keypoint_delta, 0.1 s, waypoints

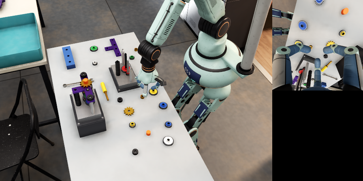R 59 1010 900, 0 100 0, -95 0 -31, 36, tips 0 -28 132, 21 12 132, -22 13 132. Base. Camera 1147, 0 75 67, 100 -1 0

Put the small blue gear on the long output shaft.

R566536430505501500495500497t500500501i503502501m497501501 B500500500
